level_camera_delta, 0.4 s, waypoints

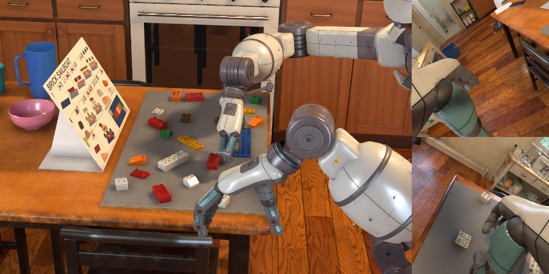R 84 921 1685, 0 100 0, -29 0 -96, 24, tips 24 27 133, 25 89 135, 8 54 93. L 75 739 1075, 0 100 0, 100 0 -6, 119, tips 21 13 152, 30 -130 154, 6 -130 154. Base. Camera 969, 0 45 89, 100 -1 0

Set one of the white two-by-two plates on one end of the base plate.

R505498496500499500499t500500500i500500500m500500500 L500500500 B500500500
